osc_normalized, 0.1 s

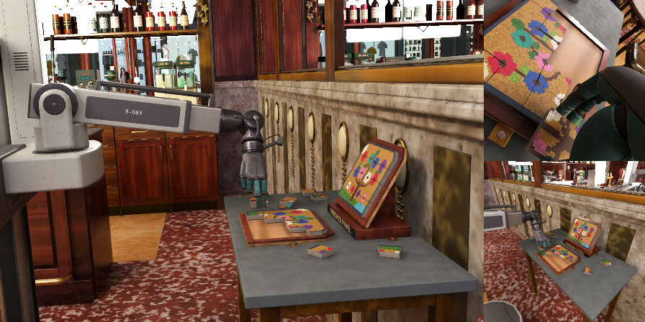R 594 -49 55, 1 13 -99, -14 -98 -13, 46, tips 15 15 122, 23 76 123, 6 76 123, -8 29 64, -17 31 57. Base. Camera 312 -1484 410, 16 97 -16, 98 -17 -4

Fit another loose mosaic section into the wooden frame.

[0.015, -0.164, -0.003, 0.021, -0.001, 0.013, 0.33, 0.000, 0.000, 0.000, 0.000, 0.000, 0.000, 0.000, 0.000, 0.000, 0.000, 0.000, 0.000, 0.000, 0.000, 0.000, 0.000, 0.000, 0.000]
